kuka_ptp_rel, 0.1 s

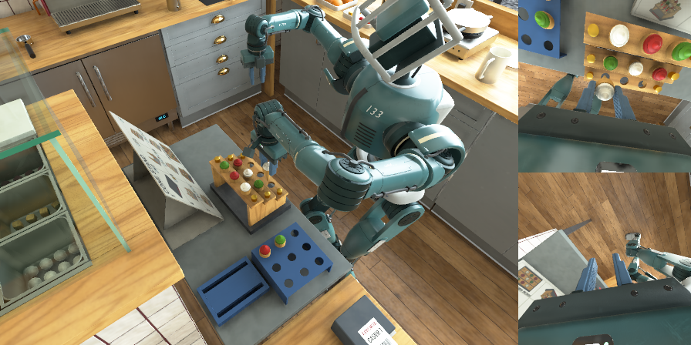R joints 112 88 -95 121 -81 104 -60, 332 -394 218, 1 0 -100, -100 -7 -1, 29. L joints 113 19 -104 103 110 -80 103, 399 22 200, 0 0 -100, 39 -92 0, 32. Torso joints 415. Base. Camera 574 653 966, -14 -62 -77, -97 24 -1

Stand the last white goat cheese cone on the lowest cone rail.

L: PTP_REL {A1 -0.94, A2 -4.33, A3 0.64, A4 -5.03, A5 0.22, A6 -0.53, A7 -0.02}
L: GRIP(31.3)
